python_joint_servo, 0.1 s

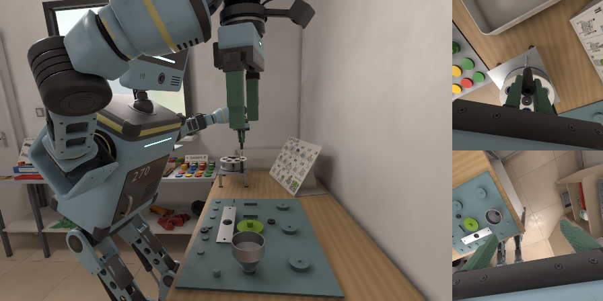R joints 155 34 -105 53 111 -114 20, 569 -348 494, 0 0 -100, 0 -100 0, 110. L joints 117 95 -75 61 -96 103 -153, 295 779 253, 0 -1 -100, 88 -47 1, 19. Torso joints 400. Base. Camera 644 -705 517, -29 93 -21, 96 29 -4
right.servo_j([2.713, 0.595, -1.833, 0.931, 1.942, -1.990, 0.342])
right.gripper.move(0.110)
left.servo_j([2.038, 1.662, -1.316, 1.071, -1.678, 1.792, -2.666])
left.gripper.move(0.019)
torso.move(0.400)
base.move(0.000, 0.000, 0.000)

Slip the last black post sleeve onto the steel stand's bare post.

left.servo_j([2.030, 1.650, -1.316, 1.042, -1.692, 1.776, -2.683])
left.gripper.move(0.009)
